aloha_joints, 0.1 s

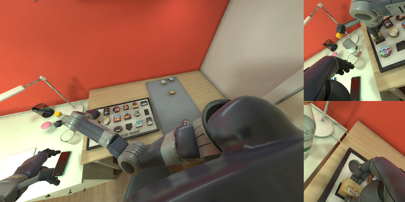R joints -58 51 35 47 -52 -67 54, 557 141 55, -1 6 -100, 97 -26 -3, 25, tips 15 26 124, 22 67 125, 5 67 125, -10 42 56, -22 42 51. L joints 106 62 -99 141 46 -75 33, 330 273 186, 0 -1 -100, -100 0 0, 96, tips 15 12 123, 21 -106 124, 4 -106 125, -13 -107 122, -28 -104 102. Torso joints 638. Base. Head -31 52. Camera 97 -35 672, 53 -32 -79, -51 -86 0
[1.856, 1.085, -1.720, 2.468, 0.797, -1.307, 0.582, 1.00, 0.015, 0.012, 0.123, 0.021, -0.106, 0.124, 0.004, -0.106, 0.125, -0.013, -0.107, 0.122, -0.028, -0.104, 0.102, -1.006, 0.891, 0.603, 0.814, -0.906, -1.168, 0.948, 0.27, 0.015, 0.026, 0.124, 0.022, 0.067, 0.125, 0.005, 0.067, 0.125, -0.010, 0.042, 0.056, -0.022, 0.042, 0.051, 0.638, 0.000, 0.000, 0.000, -0.534, 0.906]

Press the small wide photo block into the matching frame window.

[1.857, 1.085, -1.720, 2.467, 0.797, -1.306, 0.581, 1.00, 0.015, 0.012, 0.123, 0.021, -0.106, 0.124, 0.004, -0.106, 0.125, -0.013, -0.107, 0.122, -0.028, -0.104, 0.102, -1.008, 0.888, 0.604, 0.820, -0.903, -1.166, 0.946, 0.11, 0.020, 0.067, 0.105, 0.021, 0.045, 0.117, 0.005, 0.048, 0.116, -0.010, 0.043, 0.056, -0.021, 0.042, 0.051, 0.638, 0.000, 0.000, 0.000, -0.533, 0.906]
